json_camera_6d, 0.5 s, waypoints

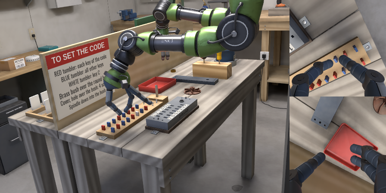R 98 -204 1524, 10 93 34, 7 34 -94, 45, tips 0 -31 145, 12 30 146, -12 30 146. L -79 49 1067, 13 94 33, -94 23 -26, 51, tips 0 11 146, 12 -100 132, -12 -15 147. Base. Camera 490, -10 -93 -34
{"right": {"position": [0.098, -0.204, 1.524], "rotation": [0.993, -0.114, 0.033, 0.069, 0.336, -0.939], "gripper": 0.045, "thumb": [0.000, -0.031, 0.145], "index": [0.012, 0.030, 0.146], "middle": [-0.012, 0.030, 0.146]}, "left": {"position": [-0.079, 0.049, 1.067], "rotation": [0.321, 0.270, -0.908, -0.938, 0.226, -0.265], "gripper": 0.051, "thumb": [0.000, 0.011, 0.146], "index": [0.012, -0.100, 0.132], "middle": [-0.012, -0.015, 0.147]}, "base": [0.000, 0.000, 0.000]}

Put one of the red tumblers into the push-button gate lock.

{"right": {"position": [0.098, -0.205, 1.524], "rotation": [0.993, -0.114, 0.033, 0.069, 0.336, -0.939], "gripper": 0.045, "thumb": [0.000, -0.032, 0.145], "index": [0.012, 0.031, 0.146], "middle": [-0.012, 0.031, 0.146]}, "left": {"position": [-0.096, 0.099, 1.086], "rotation": [0.252, 0.249, -0.935, -0.953, 0.231, -0.195], "gripper": 0.051, "thumb": [0.000, 0.010, 0.146], "index": [0.012, -0.103, 0.128], "middle": [-0.012, -0.015, 0.146]}, "base": [0.000, 0.000, 0.000]}
